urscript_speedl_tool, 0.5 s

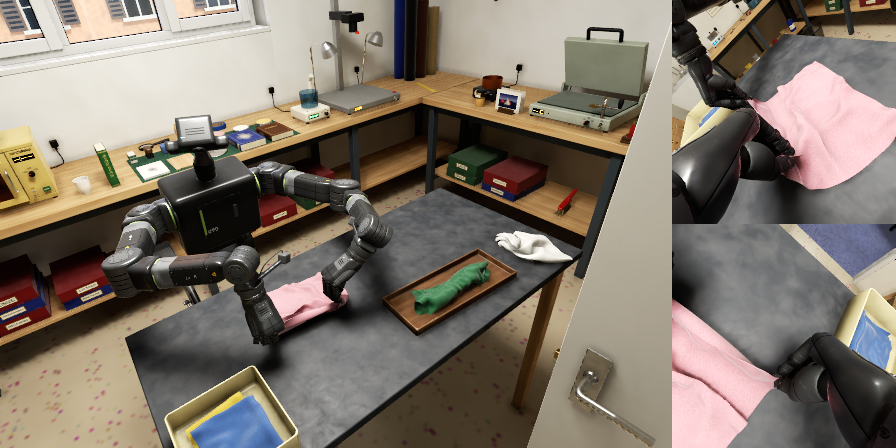R -224 767 706, -20 91 36, 54 41 -74, 0, tips 15 44 124, 22 51 126, 7 51 127, -12 47 122, -27 49 109. L -60 767 834, -7 100 2, 93 6 36, 0, tips 15 -40 125, 21 -53 127, 2 -49 125, -12 -47 122, -28 -49 109. Base. Camera 823, -4 54 84, 100 8 0

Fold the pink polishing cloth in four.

speedl(in_tool([-0.001, 0.055, 0.010, 0.12, 0.00, 0.01]), a=5) # right
rq_move(255) # right
set_thumb([0.000, 0.000, 0.000]) # right
set_index([0.000, 0.000, 0.000]) # right
set_middle([0.000, 0.000, 0.000]) # right
set_ring([0.000, 0.000, 0.000]) # right
set_little([0.000, 0.000, 0.000]) # right
speedl(in_tool([-0.039, 0.009, 0.031, 0.00, -0.07, -0.15]), a=5) # left
rq_move(255) # left
set_thumb([0.000, 0.000, 0.000]) # left
set_index([0.000, 0.000, 0.000]) # left
set_middle([0.000, 0.000, 0.000]) # left
set_ring([0.000, 0.000, 0.000]) # left
set_little([0.000, 0.000, 0.000]) # left
set_base([0.000, 0.000, 0.000])
